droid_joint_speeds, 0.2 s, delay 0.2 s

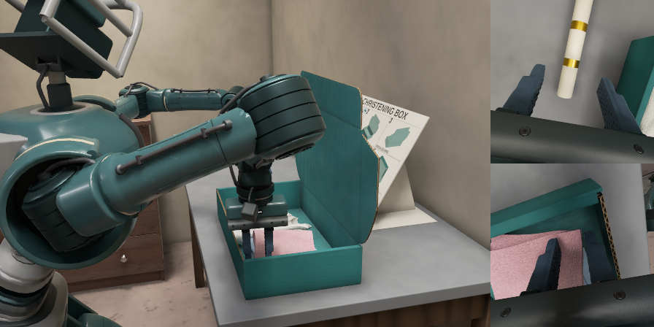R joints 116 24 -117 120 -76 65 6, 350 -67 55, 1 0 -100, -99 15 -1, 28. L joints 102 73 -99 109 82 -75 36, 485 362 97, 34 0 -94, -2 -100 -1, 60. Torso joints 270. Base. Camera 148 -862 497, 22 93 -29, 97 -24 -4

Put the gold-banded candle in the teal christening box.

[0.20, 0.02, 0.24, -0.09, 0.30, 0.26, -0.14, 0.75, 0.00, 0.00, 0.00, 0.00, 0.00, 0.00, 0.00, 0.46, -0.001, 0.000, 0.000, 0.00]
